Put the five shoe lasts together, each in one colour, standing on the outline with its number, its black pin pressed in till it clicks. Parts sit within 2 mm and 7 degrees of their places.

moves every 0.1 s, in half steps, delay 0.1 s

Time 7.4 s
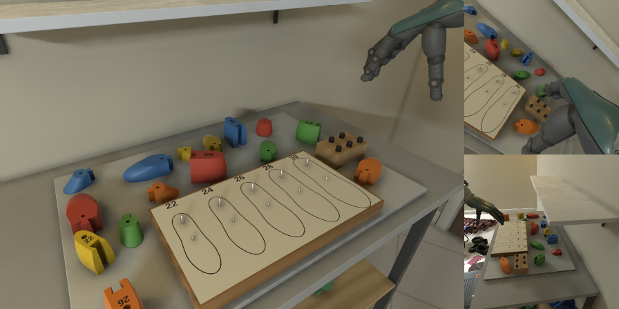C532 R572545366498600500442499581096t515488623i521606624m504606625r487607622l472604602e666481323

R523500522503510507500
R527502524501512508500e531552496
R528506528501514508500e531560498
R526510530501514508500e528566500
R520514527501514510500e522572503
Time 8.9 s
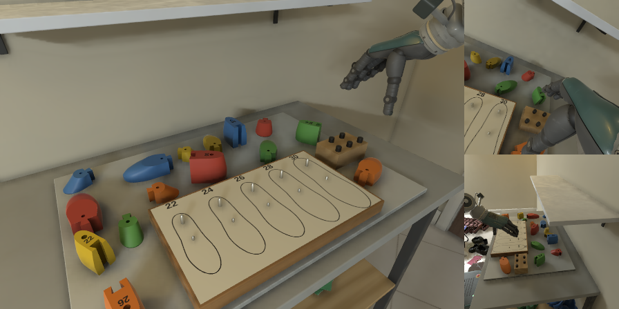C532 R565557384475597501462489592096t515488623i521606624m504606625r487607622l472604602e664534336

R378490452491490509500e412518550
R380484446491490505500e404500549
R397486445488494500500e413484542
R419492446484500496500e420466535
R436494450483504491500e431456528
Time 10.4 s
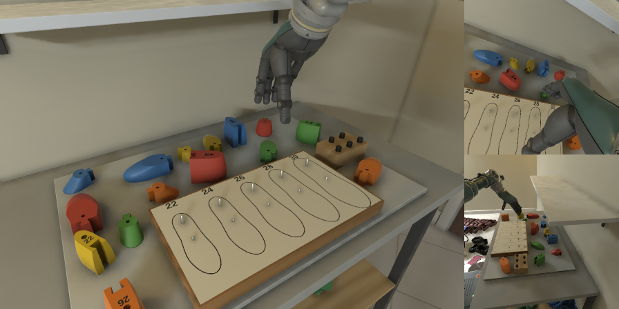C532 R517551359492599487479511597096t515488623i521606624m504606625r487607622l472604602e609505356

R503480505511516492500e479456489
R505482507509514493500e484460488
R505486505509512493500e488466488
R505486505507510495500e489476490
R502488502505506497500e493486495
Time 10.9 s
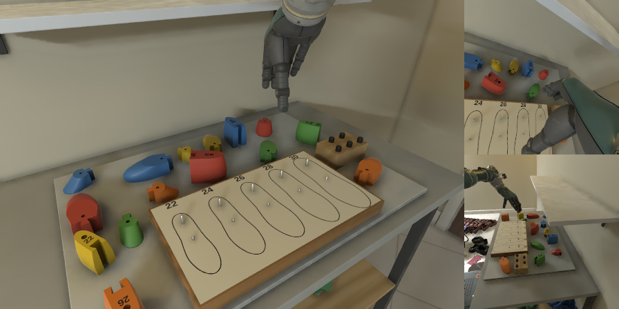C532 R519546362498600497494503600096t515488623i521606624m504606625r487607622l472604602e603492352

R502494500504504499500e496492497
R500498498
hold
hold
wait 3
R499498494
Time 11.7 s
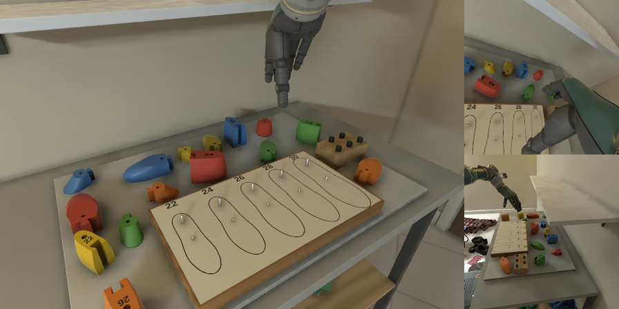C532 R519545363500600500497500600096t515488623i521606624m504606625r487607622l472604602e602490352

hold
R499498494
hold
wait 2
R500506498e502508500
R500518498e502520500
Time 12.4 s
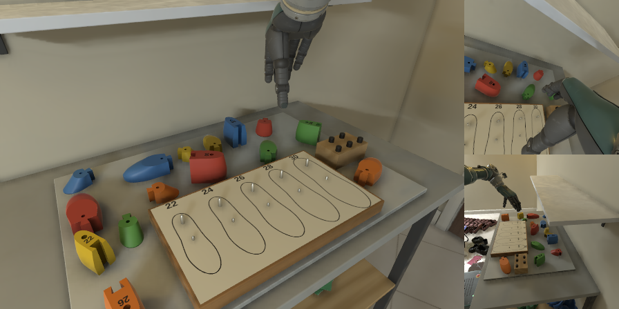C532 R519545362500600500497500600096t515488623i521606624m504606625r487607622l472604602e602490351

R501532496e500536500
R501544496e500546502
R500552498e500550502
R498552498e500548502
R499544496e500546502
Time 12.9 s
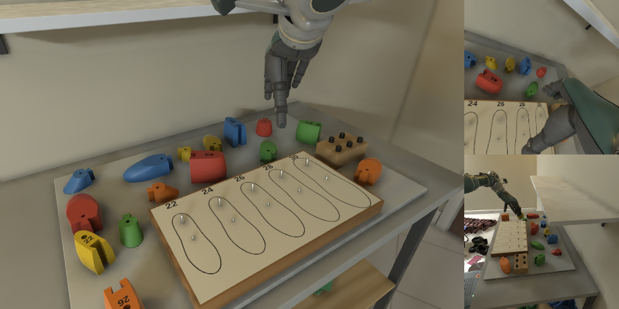C532 R519555362500600500497500600096t515488623i521606624m504606625r487607622l472604602e602499352

R501536496e500542500
R500540498e502542500
R500540498e500544500
R500540498e500544500
R501534496e500542500
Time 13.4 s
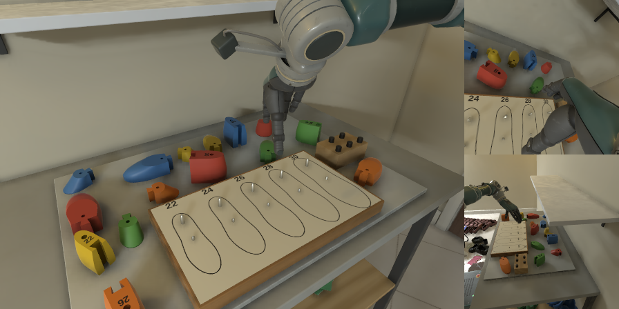C532 R519567362500600500497500600096t515488623i521606624m504606625r487607622l472604602e602511352

R499522496e500532498
hold
hold
hold
hold
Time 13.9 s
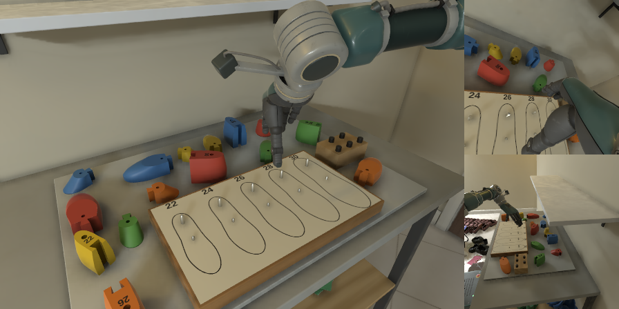C532 R519571362500600500497500600096t515488623i521606624m504606625r487607622l472604602e602517351

hold
R500500498 B502500501
B509500505
B521500511
B533500517
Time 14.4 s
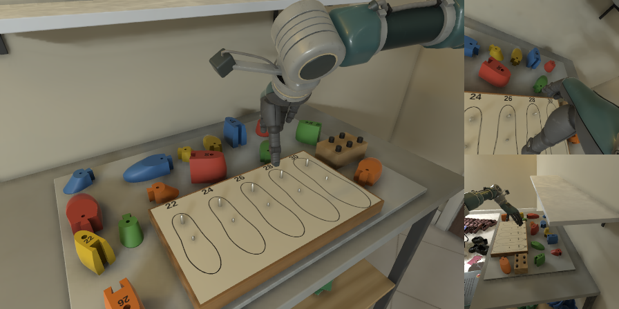C532 R517571363499600500496500600096t515488623i521606624m504606625r487607622l472604602e601517352

B540501521
B542501522
B537501520
B528500515
B515500508
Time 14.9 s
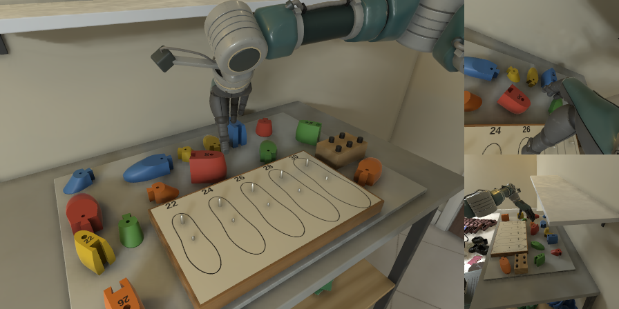C532 R494572374500600499489501599096t515488623i521606624m504606625r487607622l472604602e580517369

hold
hold
hold
hold
hold
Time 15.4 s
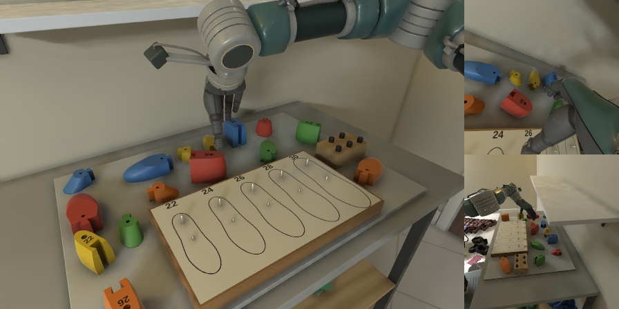C532 R493571374500600500488500599096t515488623i521606624m504606625r487607622l472604602e576516372

hold
hold
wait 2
Rr500499500
Ri501500500m501500500r500480501l501492504
Ri502500500m502500500r501448487l503463506
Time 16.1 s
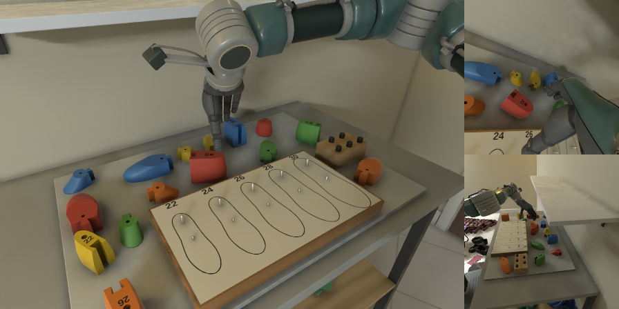C532 R492572375500600500488500599096t515488623i521606624m504606625r487606622l472604602e576517372

Ri502500500r502438457l507439486
Rr502460448l506448460
Rr502488463l504475456
Rr501499488l500497472
Rr500500498l500500492
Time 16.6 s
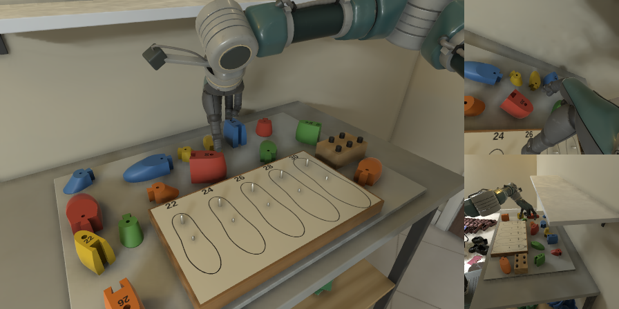C532 R492572375500600500488500599096t515488623i523606624m506606625r490540571l479538571e576517372

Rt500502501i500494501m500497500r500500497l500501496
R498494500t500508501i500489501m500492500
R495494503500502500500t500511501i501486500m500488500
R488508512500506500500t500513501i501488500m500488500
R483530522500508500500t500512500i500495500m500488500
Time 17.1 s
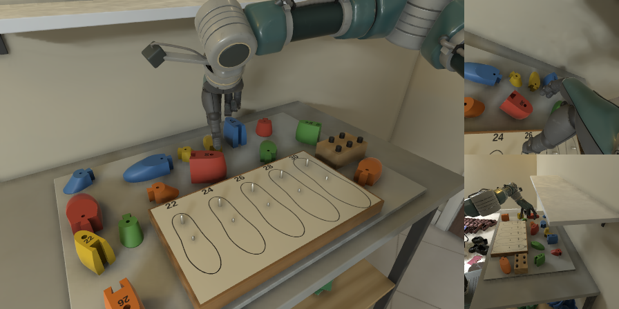C532 R492571376500600500489500599085t515496624i523594625m506598625r490540567l478539560e575517372

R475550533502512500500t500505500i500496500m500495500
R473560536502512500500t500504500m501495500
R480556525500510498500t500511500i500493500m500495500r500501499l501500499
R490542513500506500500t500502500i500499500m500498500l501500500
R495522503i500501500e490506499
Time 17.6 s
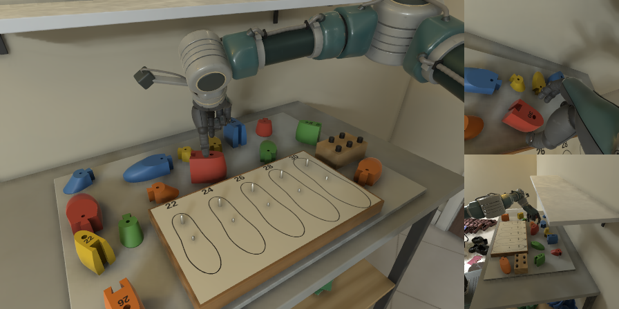C532 R486583384500600499498501600062t515509625i524585625m506586625r490540566l479539559e568524372

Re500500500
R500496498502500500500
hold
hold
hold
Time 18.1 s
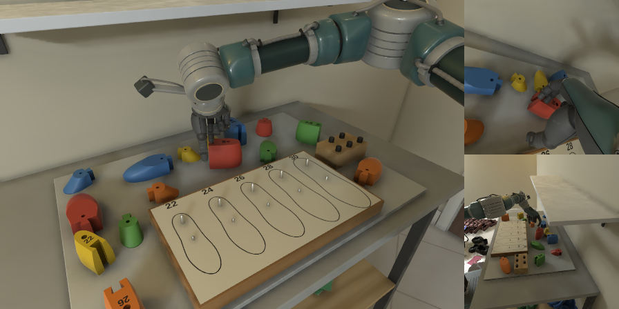C532 R485586385500600500499500600063t515508624i524585625m506586625r490541566l479539559e567524372

R502490500
R507482507
R515484522500498500500
R523492536
R528498542500498500500
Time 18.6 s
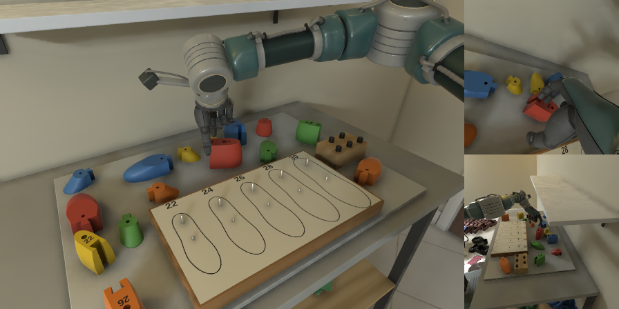C532 R488584388500600500498500600063t515508624i524585625m506586625r490541566l479539559e570524373

R529502540500498500500
R520510527e521504505
R510516512
R502512502
hold
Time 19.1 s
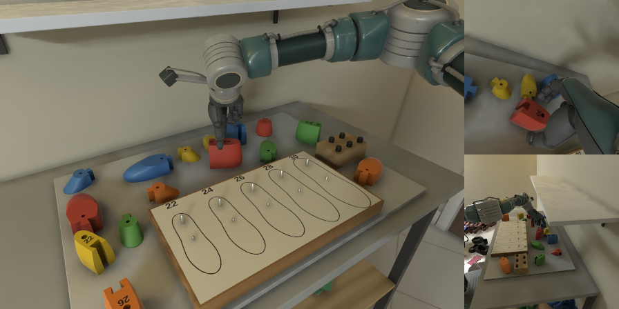C532 R493586396500600500497500600063t515508624i524585625m506586625r490541566l479539559e577525375

hold
hold
R502488498
R504480501
R507484507500498500500
R510496514
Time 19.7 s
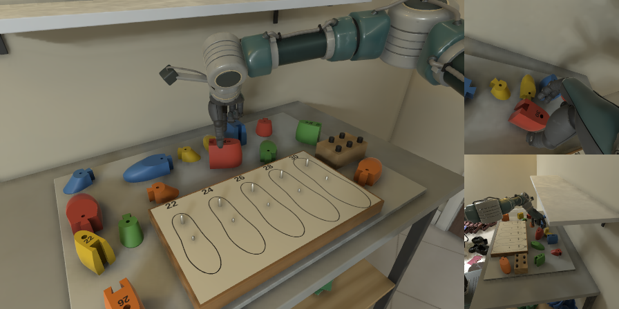C532 R493585397500600500497500600063t515508624i524585625m506586625r490541566l479539559e577525375

R508508513
R503516505
R500512498
hold
hold
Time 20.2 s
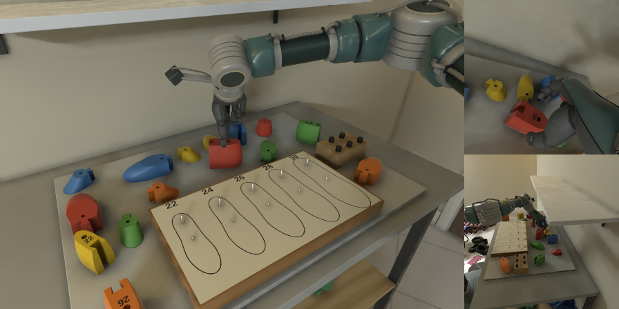C532 R495586399500600500496500600063t515508624i524585625m506586625r490541566l479539559e579526375

hold
R502516498500498500500t500505500i500495500m500495500
R502532498
R500538498i500495500m500495500
R498532498t500504500i500495500m500495500e496510501
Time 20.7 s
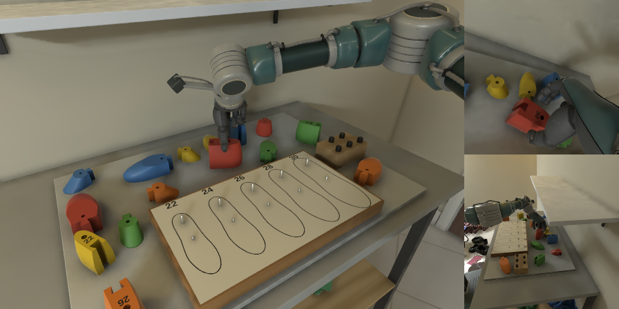C532 R495591399500600500495500600055t515512625i524581625m506581625r490541566l479539559e579528376

R501522496t500504500i500495500m500495500
R501510496t500504500i500495500m500495500
R500504498t500504500i500495500m500495500
Rt500504500i500495500m500495500
Rt500504500i500495500m500495500
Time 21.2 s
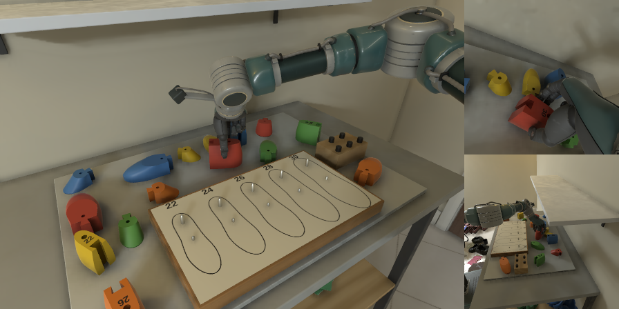C532 R495595399500600500495500600042t515517625i524574625m506574625r490541566l479539559e578530376

Rt499500500i500501500m500495500
Rt500506499i499498500m500498499
Rt501517497i499493499m500494498r500500498l500500498
Rt502527493i499487497m500489496r500500497
Rt502528493i499487497m500488496l500500497
R501496496t502528492i498485496m500486495r500500497
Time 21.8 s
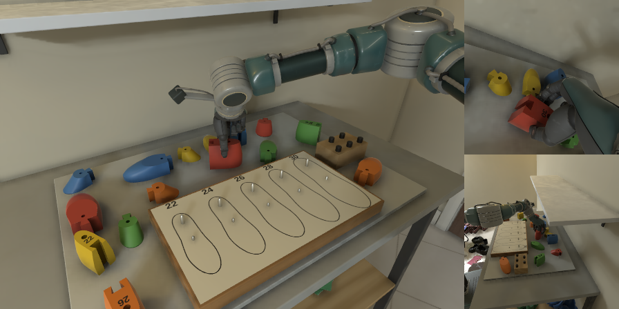C532 R495595399500600500495500600037t515520624i524572625m506571625r490540563l479539558e578530376

R505484495500494500500r500500497l501501498
R511470494500486500500r500500497l501501498
R522464491500476500500t503527492r500500497l500501498
R530466488500466500500
R536472487500456500500r500501497l500500498
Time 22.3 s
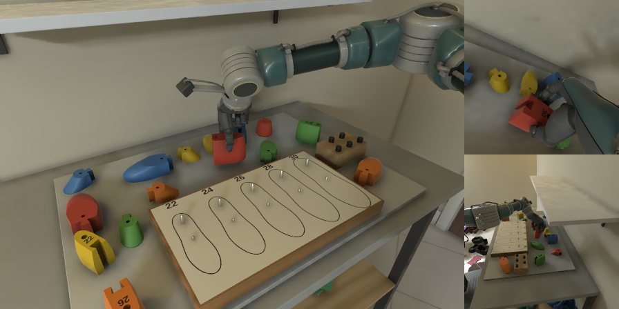C532 R498590398500600499482501598036t515520624i523571625m507571625r491540559l479540554e584528376

R540474486500452500500e583496498
R543478484500450500500r499501498l500501498
R541480484500450500500
R540484486500450500500
R540484486500450502500r500502499l500501499
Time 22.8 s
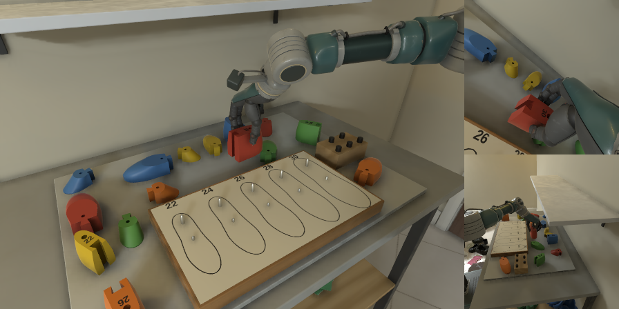C532 R509584394500600500441500581036t515520624i523571625m507571625r490541556l478541551e605528375

R541486484500450500500
R541488484500450500500
R541490484500450500500
R540492486500452500500e551514481
R538492485500454500500e543510482
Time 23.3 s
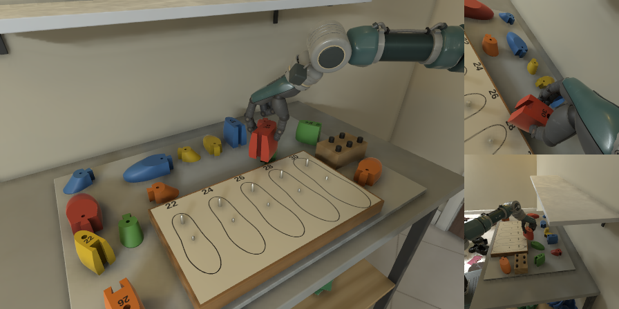C532 R520581391500600500411500545036t515520624i523571625m507571625r490543556l478542551e623534371

R537492485500454500500
R537492485500452500500
R538494485500452500500
R540494486500452500500
R541496484500450500500
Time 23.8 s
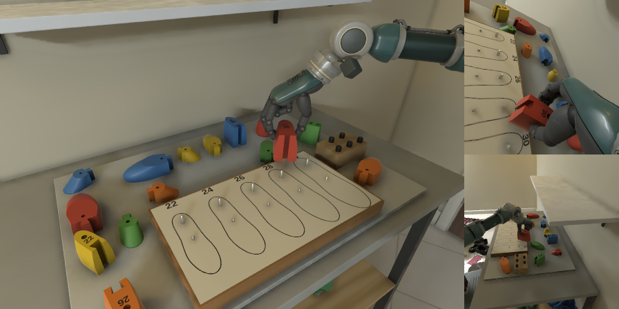C532 R531580387499600500400499504036t515520624i523571625m507571625r490543556l478542551e633537367

R541494484500450500500
R541496484500450500500
R538498485500452500500
R534500487500458500500
R526504488500468500500
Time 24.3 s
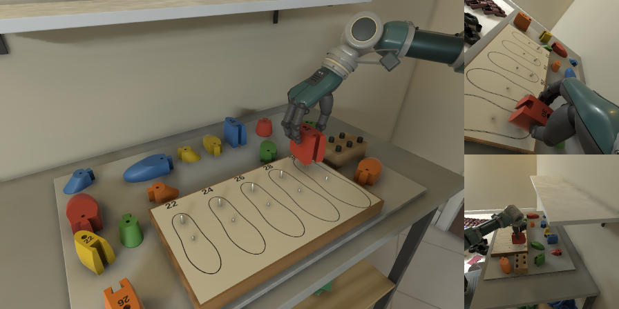C532 R541579384499600500408499460036t515520624i523571625m507571625r490543556l478542551e636540365

R518508490500478500500
R509506495
R502502498500498498500
hold
hold
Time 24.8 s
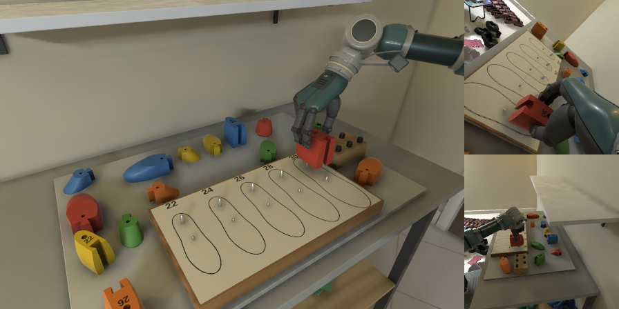C532 R545581383499600499415499448036t515520624i523571625m507571625r490543556l478542551e637541364

R501500494502500500500
R501504494
R501510496502500498500
R501514496
R499516496
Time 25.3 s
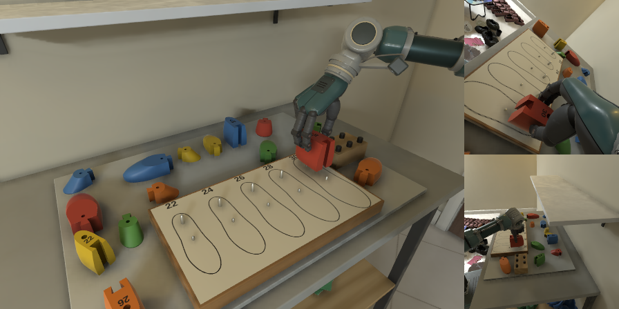C532 R545583383500600500415500448036t515520624i523571625m507571625r490543556l478542551e637541364

R501516496
R500516498e505496497
R500512498
R498506498
R501504496t504527493i499485497m499485495
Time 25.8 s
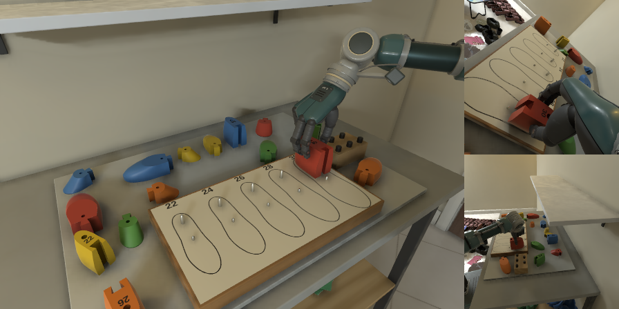C532 R545587382500600500415500448036t515520624i523571625m507571625r490543556l478542551e637541364

hold
R501500496
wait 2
R500500498t501515497i499493498m499493498
Rt499500500i500500501m500500501
R500498498t500499500i500501500m500501500
Rt500499500i500501500m500501500
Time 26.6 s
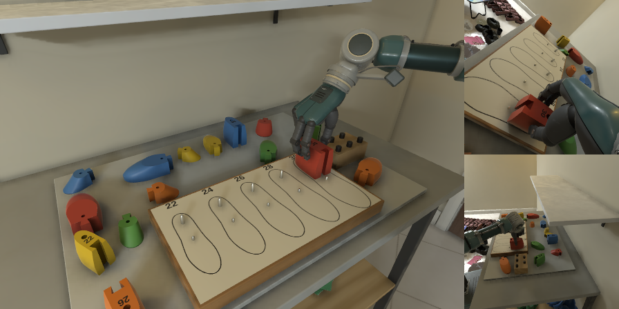C532 R545588382500600500415500448038t516519624i524572626m506571626r490543556l478542551e637541364

R500498498t500499499i500502499m500502499
R498492498t500498500i500502500m500502500
R495476503t500493500i500508500m500509500r500498504l500498503
R490464513502500502500t499492500i500511500m500511500l500499503
R475470533504500503500r500498507l501498505
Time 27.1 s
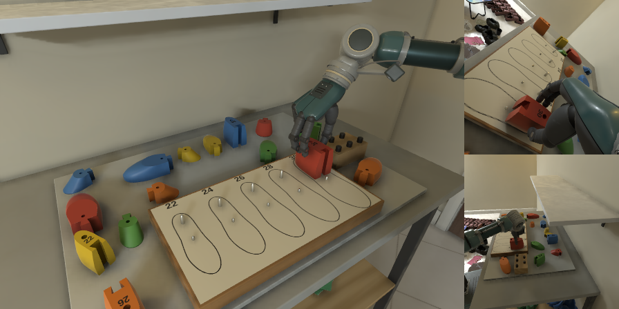C532 R544584383500600500415500448051t516513624i524579626m506578626r490542558l478541552e637541364

R456486552506500503500i500504500l500499503
R434504567505502505500r500500504l500500503
R418514577507502507500r500500502l500500503e416488536
R410516580509500507500r500500502l501500502e404490535
R410516580511500506500e394496531
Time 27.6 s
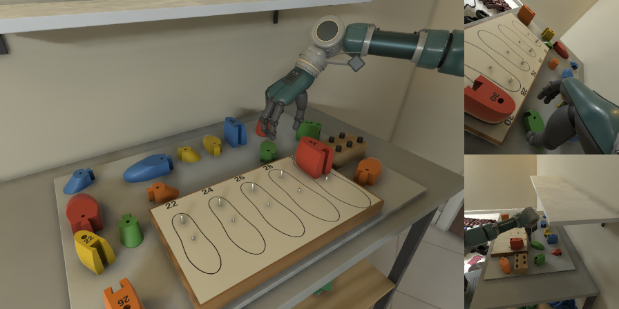C532 R528584401496600505414499448061t515509624i524585626m506584626r490541564l478540558e622538372

R409514582509500505500r500500501l501500501e387504524
R412508580509502505500e382508517
R421498571510502503500l500499501e384504507
R435492559510500503500
R456494538508500501500
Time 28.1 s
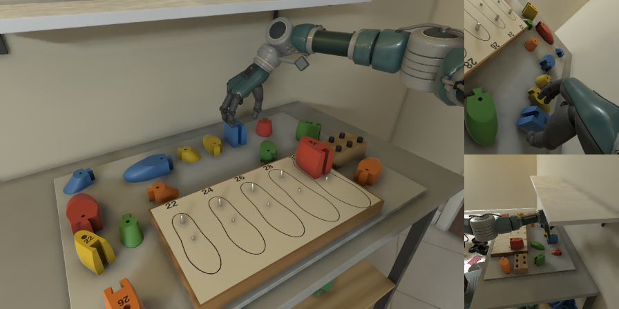C532 R505586423492599512414499449061t515508624i524585626m506584626r490540566l479539559e592537378

R477502521
R493504509
hold
hold
R501498496502500500500
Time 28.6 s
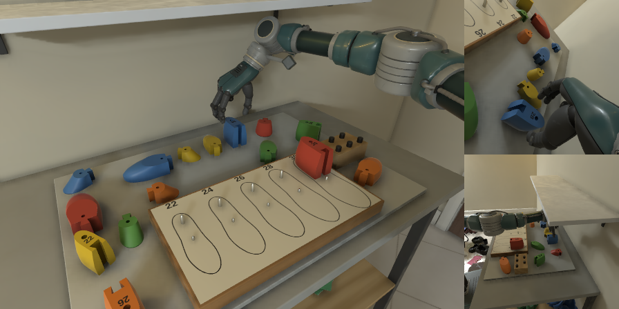C532 R501587428492599514414500449061t515508624i524585626m506584626r490540566l479539559e580539377

R501498496
hold
R501500496t500504501i499499500m500497500
R501516496t500506501i499497500m500495500
R501532496t500505500i500496500m500495500
R501538496t500503500i500496500m500495500
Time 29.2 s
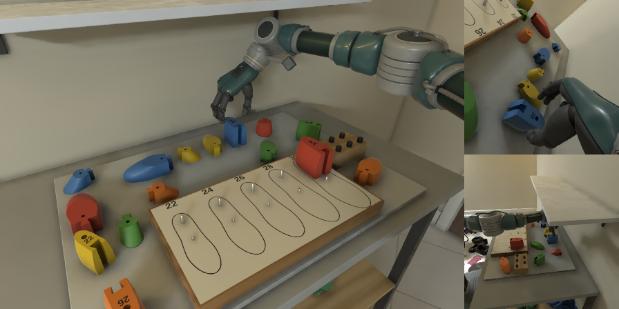C532 R501588428492599515414501449056t515512625i523584626m506582626r490540566l479539559e580539378

R501532496t500503500i500496500m500495500
R501522496t500504500i500495500m500494500
R501512496t500504500i500495500m500495500
Rt500504500i500494500m500494500
R501500496t500504500i500494500m500494500
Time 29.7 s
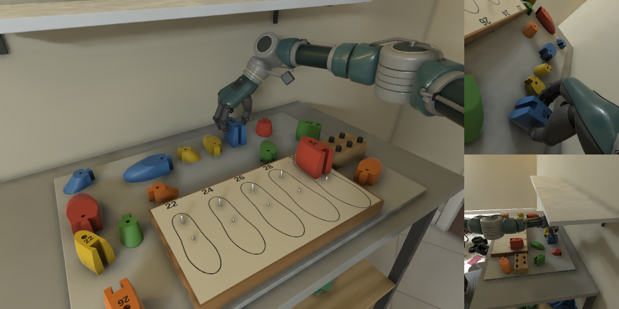C532 R501596428492599515414501449042t515517625i524577626m506573626r490540566l479539559e580543378

Rt500505500i500493500m500494500
Rt500500499i500493499m500500499
Rt500507499i500496499m500497499
Rt501518496i499493498m500492497r500500498l500501498
Rt502528493i499489497m500488496r500500497l501500497
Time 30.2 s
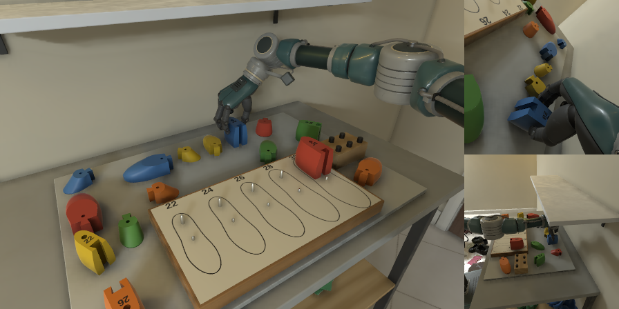C532 R501596428492599515414501449037t515518625i524570626m506569625r490540566l479539559e581543378

Rt503530491i498487496m499487495r500500497l501501497
R501496496t503529492i498486496m499486495r500500497l501501498
R504482488r500500497l500500498
R509464477r500500497l500500498
R520456456r500500497l500500498e554470502
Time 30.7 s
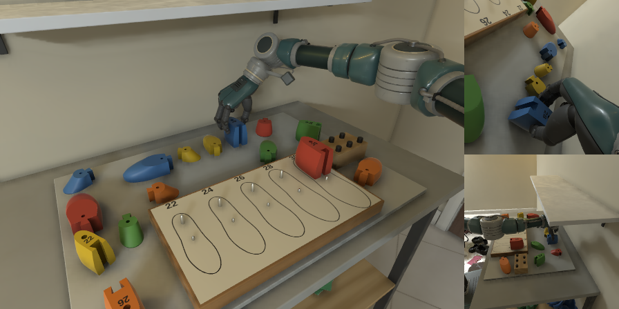C532 R501595427492599515414501449034t515520624i523570625m506568625r490540561l479540555e582543378

R531458436498500502500
R543466415497500504500r500501497l500501498
R547474402
R550480392e597490484
R550484388r499501499l500501499e590490479
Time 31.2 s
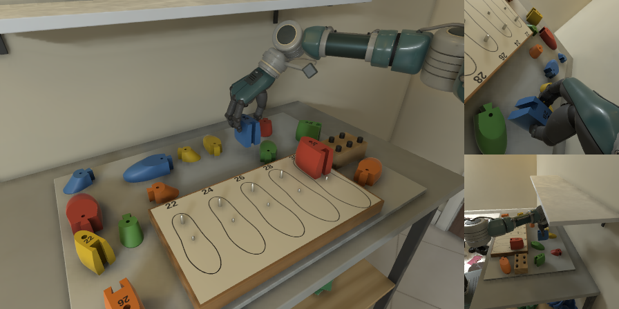C532 R510586409490598515414499449034t515520624i523570625m506568625r490541557l478541552e604537377

R553484386e582494476
R552482388500498498500
R547482398
R539486411500498498500
R528494435
